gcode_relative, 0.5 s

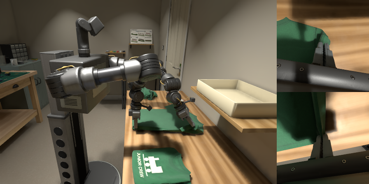R 355 -7 33, 0 -3 -100, 20 -98 3, 4. L 705 28 67, 63 -7 -77, -12 -99 0, 3. Base. Camera 485 -828 566, -13 93 -34, 99 15 2

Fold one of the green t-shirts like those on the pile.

T1 G91 G1 X-3.6 Y11.8 Z5.4 A-3.0 B-0.6 C0.0 S0.0
T2 G91 G1 X-9.9 Y40.0 Z9.7 A0.1 B0.9 C12.0 S0.0
